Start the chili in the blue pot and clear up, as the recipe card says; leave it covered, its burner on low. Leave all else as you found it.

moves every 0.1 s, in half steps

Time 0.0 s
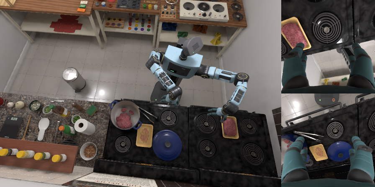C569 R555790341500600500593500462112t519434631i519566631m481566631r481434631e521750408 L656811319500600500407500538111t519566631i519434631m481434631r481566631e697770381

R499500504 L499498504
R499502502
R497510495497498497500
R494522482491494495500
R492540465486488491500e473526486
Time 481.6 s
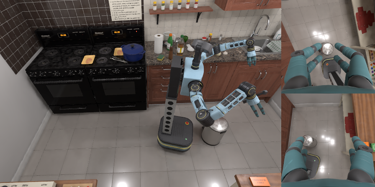C545 R687713426559581501501501400112t518434631i519566631m481566631r481434631e597714406 L765730576527590466471474408030t519523631i519477631m481477631r481523631e688713625

R497552500e503552500 L497552500e501552499
R497548500e503550500 L497548500e501550499
R499546501e503546500 L496544501e501546499
R497544503e503544500 L496544501e501546499
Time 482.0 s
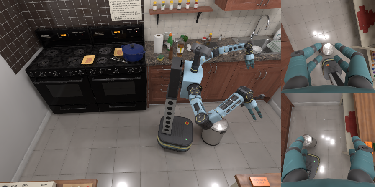C545 R687721425559581501501501400112t518434631i519566631m481566631r481434631e597722406 L765739576527590466471474408030t519523631i519477631m481477631r481523631e688722625

R499542501e503544500 L497544503e500544497
R497548500e503548500 L499548501e502550496
R497550500e503552500 L499548501e502552496
R497554500e503556500 L497554500e503556497
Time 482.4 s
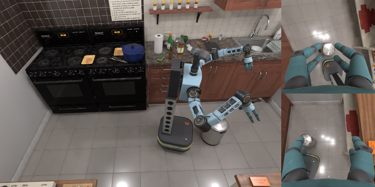C545 R687730425559581501501501400112t518434631i519566631m481566631r481434631e597731406 L765747576527590466471474408030t519523631i519477631m481477631r481523631e688730625

R499552501e503554500 L497552500e501554499
R499552501e503552500 L497552500e501552499
R499550501e503550500 L499550501e501550499
R497546500e503546500 L499546501e502546496
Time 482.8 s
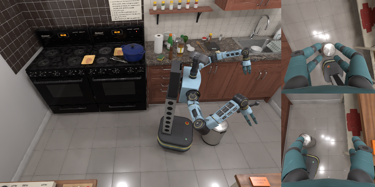C545 R687739426559581501501501400112t518434631i519566631m481566631r481434631e597740406 L764756576527590466471474408030t519523631i519477631m481477631r481523631e688739625

R497548500e503548500 L499548501e500550497
R499550501e501552501 L497552500e501552499
R497552503e503556500 L497552500e503556497
R499550501e503552500 L499550501e503552497
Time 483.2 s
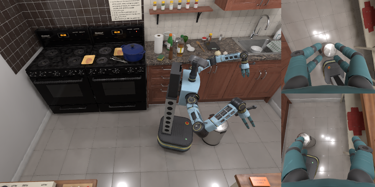C545 R687748426559581501501501400112t518434631i519566631m481566631r481434631e597749406 L765765576527590466471474408030t519523631i519477631m481477631r481523631e688748625

R497548500e503548500 L499546501e503548497
R497542500e503544500 L499544501e501544499
R499542501e500542500 L497542500e501542499
R499538501e503540500 L497540500e500540497
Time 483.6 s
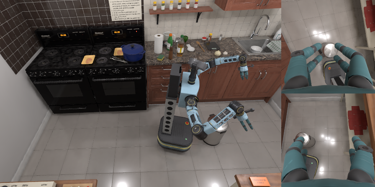C545 R687755426559581501501501400112t518434631i519566631m481566631r481434631e597757406 L765773576527590466471474408030t519523631i519477631m481477631r481523631e688756625

R499548501e503548500 L497546500e500548497
R497552500e503554500 L499552501e501554499
R497552500e503552500 L499550501e503552497
R499544501e503546500 L499544501e503546497
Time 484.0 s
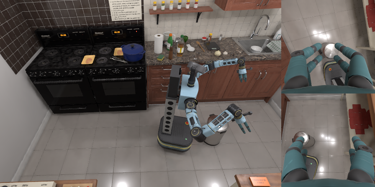C545 R687764425559581501501501400112t518434631i519566631m481566631r481434631e597765406 L765782576527590466471474408030t519523631i519477631m481477631r481523631e688765625

R499542501e503542500 L497542500e500544497
R499546501e503548500 L497546500e501548499
R497548500e500548500 L497548500e501548499
R497544500e503546500 L499544501e501546499
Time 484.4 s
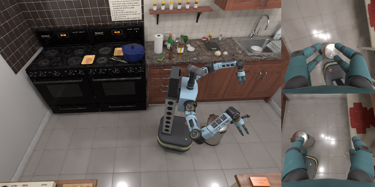C545 R687772425559581501501501400112t518434631i519566631m481566631r481434631e597773406 L764790576527590466471474408030t519523631i519477631m481477631r481523631e688772625

R499540501e501542501 L499540501e501542499
R499540501e503542500 L499540501e500542497
R499544501e503546500 L499544501e502546496
R497542500e508550500 L499542501e503548494
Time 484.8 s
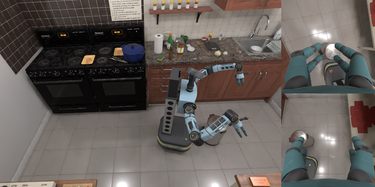C545 R687779426559581501501501400112t518434631i519566631m481566631r481434631e597780406 L765797576527590466471474408030t519523631i519477631m481477631r481523631e688780625

R497536500e508546500 L497536500e503544494
R499526501e507534499 L497526500e502532496
R499518501e503522500 L497518500e504520496
R499510501
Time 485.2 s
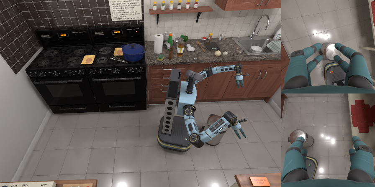C545 R687784426559581501501501400112t518434631i519566631m481566631r481434631e598787406 L764801576527590466471474408030t519523631i519477631m481477631r481523631e688786625

hold
hold
hold
hold
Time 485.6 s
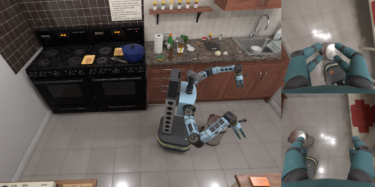C545 R687784426559581501501501400112t518434631i519566631m481566631r481434631e598787406 L764802576527590466471474408030t519523631i519477631m481477631r481523631e688787624

hold
hold
hold
hold
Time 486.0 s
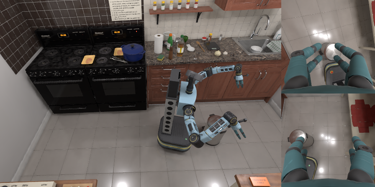C545 R687784426559581501501501400112t518434631i519566631m481566631r481434631e598788406 L764802576527590466471474408030t519523631i519477631m481477631r481523631e688787624

hold
hold
hold
hold
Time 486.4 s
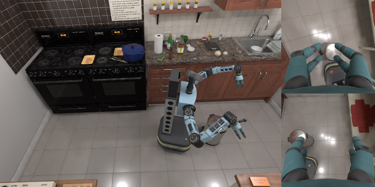C545 R687784426559581501501501400112t518434631i519566631m481566631r481434631e598788406 L764802576527590466471474408030t519523631i519477631m481477631r481523631e688787624

hold
hold
hold
hold
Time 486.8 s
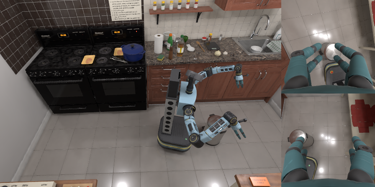C545 R687784426559581501501501400112t518434631i519566631m481566631r481434631e598788406 L764802576527590466471474408030t519523631i519477631m481477631r481523631e688787625

hold
hold
hold
hold
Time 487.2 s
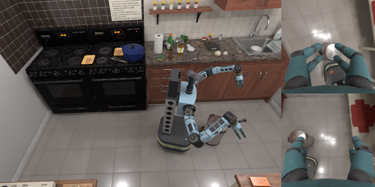C545 R687784426559581501501501400112t518434631i519566631m481566631r481434631e598788406 L764802576527590466471474408030t519523631i519477631m481477631r481523631e688787625

hold
hold
hold
hold
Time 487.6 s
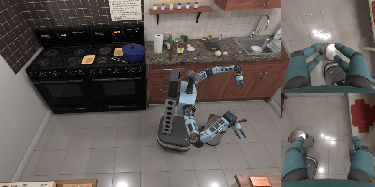C545 R687784426559581501501501400112t518434631i519566631m481566631r481434631e598788406 L764802576527590466471474408030t519523631i519477631m481477631r481523631e688787625

hold
hold
hold
hold
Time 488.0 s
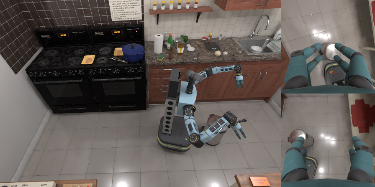C545 R687784426559581501501501400112t518434631i519566631m481566631r481434631e598788406 L764802576527590466471474408030t519523631i519477631m481477631r481523631e688787625

hold
hold
hold
hold
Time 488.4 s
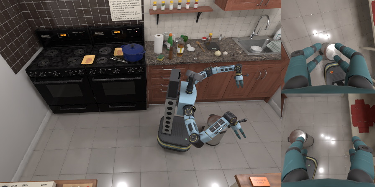C545 R687784426559581501501501400112t518434631i519566631m481566631r481434631e598788406 L764802576527590466471474408030t519523631i519477631m481477631r481523631e688787625

hold
hold
L490520501494500503500
L479546504489500505500
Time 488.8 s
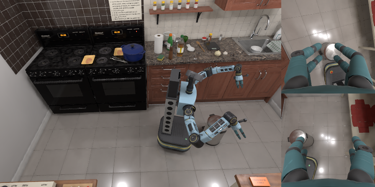C545 R687784425559581501501501400112t518434631i519566631m481566631r481434631e598788406 L764803576526590464471472409030t519523631i519477631m481477631r481523631e688787625

L464584506480500511500
L453610509474502516500
L446628510468502519500
L443634510467502520500
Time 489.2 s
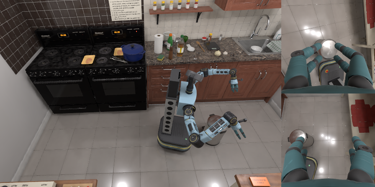C545 R687784426559581501501501400112t518434631i519566631m481566631r481434631e598788406 L756822577518585451474456414030t519523631i519477631m481477631r481523631e681796634

L443636510467502520500
L443636510467502520500
L443636510467502520500
L443636510466502519500
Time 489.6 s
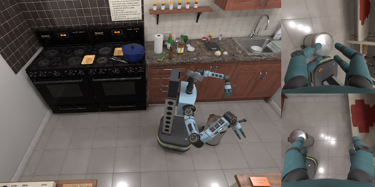C545 R687784426559581501501501400112t518434631i519566631m481566631r481434631e598788406 L746845578508576435479438425030t519523631i519477631m481477631r481523631e672804642

L440636510467500518500
L440636510470498518500
L440636510473496515500
L439634511477496514500
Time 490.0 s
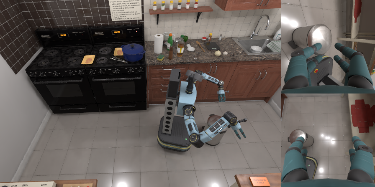C545 R687784426559581501501501400112t518434631i519566631m481566631r481434631e598788406 L736869579501563422487423437030t519523631i519477631m481477631r481523631e667810645

L438634510480494511500e489538497
L435632510481494509500
L435632510483492508500
L436632511483492508500
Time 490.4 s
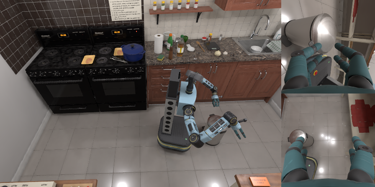C545 R687784426559581501501501400112t518434631i519566631m481566631r481434631e598788406 L725891581501554416494416446030t519523631i519477631m481477631r481523631e664817644

L435632510483492508500
L438630510483492508500
L446610507487492507500
L459582506491494505500
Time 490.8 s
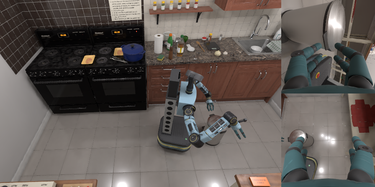C545 R687784426559581501501501400112t518434631i519566631m481566631r481434631e598788406 L715912582503545411500411455030t519523631i519477631m481477631r481523631e662830638

L474546502
hold
L497506500500500500500
hold
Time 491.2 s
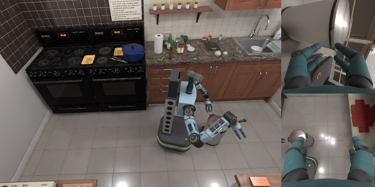C545 R687784426559581501501501400112t518434631i519566631m481566631r481434631e598788406 L713917582503544410501410456030t519523631i519477631m481477631r481523631e661835635

hold
L500498500
hold
hold
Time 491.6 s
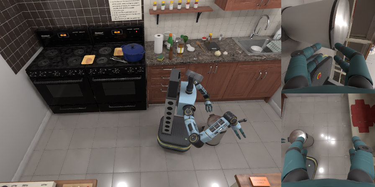C545 R687784426559581501501501400112t518434631i519566631m481566631r481434631e598788406 L713917582503544410501410456030t519523631i519477631m481477631r481523631e662835635

L501498501
L503498500
hold
hold
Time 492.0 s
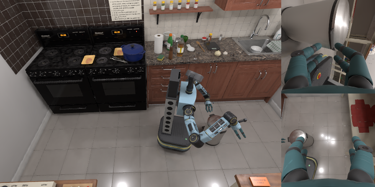C545 R687784426559581501501501400112t518434631i519566631m481566631r481434631e598788406 L714917582503544410501410456030t519523631i519477631m481477631r481523631e662835635

hold
hold
hold
hold
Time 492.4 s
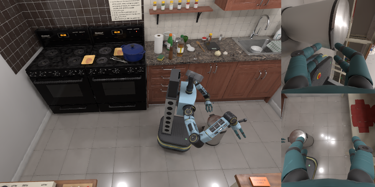C545 R687784426559581501501501400112t518434631i519566631m481566631r481434631e598788406 L714917582503544410501410456030t519523631i519477631m481477631r481523631e662835635

hold
hold
hold
hold
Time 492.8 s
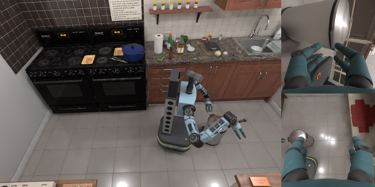C545 R687784426559581501501501400112t518434631i519566631m481566631r481434631e598788406 L714917582503544410501410456030t519523631i519477631m481477631r481523631e662835635

hold
hold
hold
hold
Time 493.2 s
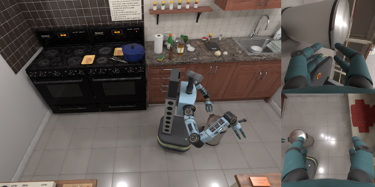C545 R687784426559581501501501400112t518434631i519566631m481566631r481434631e598788406 L714917582503544410501410456030t519523631i519477631m481477631r481523631e662835635

hold
hold
hold
hold
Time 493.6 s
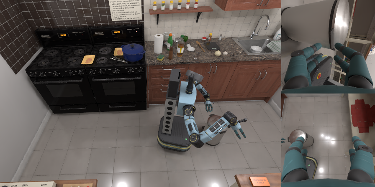C545 R687784426559581501501501400112t518434631i519566631m481566631r481434631e598788406 L714917582503544410501410456030t519523631i519477631m481477631r481523631e662835635

hold
hold
hold
hold
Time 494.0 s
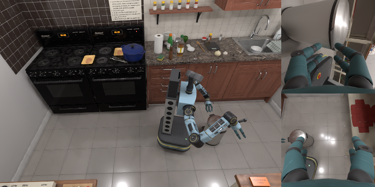C545 R687784426559581501501501400112t518434631i519566631m481566631r481434631e598788406 L714917582503544410501410456030t519523631i519477631m481477631r481523631e662835635

hold
hold
hold
hold
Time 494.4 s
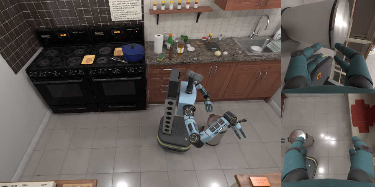C545 R687784426559581501501501400112t518434631i519566631m481566631r481434631e598788406 L714917582503544410501410456030t519523631i519477631m481477631r481523631e662835635

hold
hold
hold
hold
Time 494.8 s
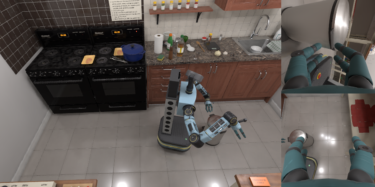C545 R687784426559581501501501400112t518434631i519566631m481566631r481434631e598788406 L714917582503544410501410456030t519523631i519477631m481477631r481523631e662835635

hold
hold
hold
L500502492
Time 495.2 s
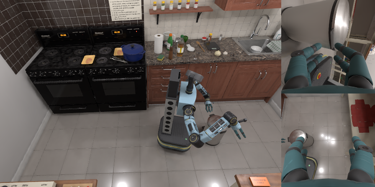C545 R687784426559581501501501400112t518434631i519566631m481566631r481434631e598788406 L714917582503544410501410456030t519523631i519477631m481477631r481523631e662835635

L503504480
L505506465
L507508455
L506510448
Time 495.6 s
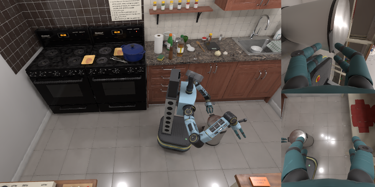C545 R687784426559581501501501400112t518434631i519566631m481566631r481434631e598788406 L715918576503544410501410456030t519523631i519477631m481477631r481523631e663836633

L507502446
L508458454508500503500
L508408462518500505500
L507368466524500505500
